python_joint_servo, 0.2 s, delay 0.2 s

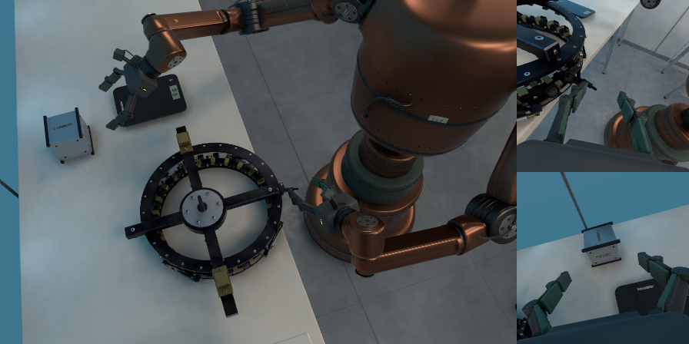R joints -8 54 38 97 -148 64 25, 494 -789 127, 59 -57 -58, -69 -72 0, 137. L joints 47 14 -44 74 -86 79 -77, 426 -177 39, -45 -70 -56, -84 54 0, 70. Torso joints 404. Camera 933 -60 1035, -43 -23 -87, -46 89 0
right.servo_j([-0.134, 0.946, 0.667, 1.691, -2.578, 1.122, 0.436])
right.gripper.move(0.137)
left.servo_j([0.822, 0.249, -0.765, 1.286, -1.493, 1.387, -1.341])
left.gripper.move(0.070)
torso.move(0.404)

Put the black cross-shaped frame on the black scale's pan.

right.servo_j([-0.076, 0.969, 0.614, 1.797, -2.572, 1.218, 0.477])
left.servo_j([0.813, 0.363, -0.689, 1.402, -1.437, 1.481, -1.300])
